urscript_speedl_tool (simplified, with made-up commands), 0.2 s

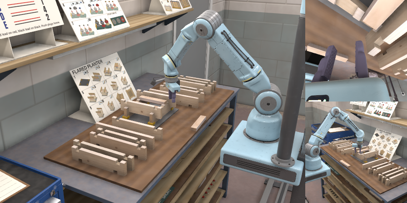R 95 673 1664, 0 100 0, -29 0 96, 38. Base. Camera 795, 0 39 92, 100 0 0

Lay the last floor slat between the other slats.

speedl(in_tool([-0.058, -0.089, 0.045, -0.01, 0.01, -0.68]), a=5)
rq_move(121)
set_base([0.000, 0.000, 0.00])
